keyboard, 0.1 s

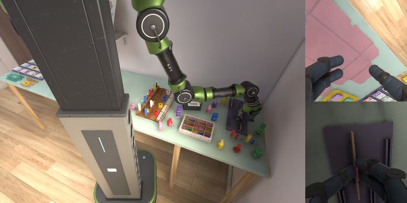R 535 749 643, -10 99 4, -91 -11 41, 0, tips 0 -7 144, 12 7 146, -12 7 146. L -651 597 945, -23 96 17, -95 -17 -28, 39, tips 0 29 145, 12 -27 146, -12 -27 146. Base. Camera 792, -1 67 74, 100 1 0

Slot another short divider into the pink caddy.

R> a1 r2
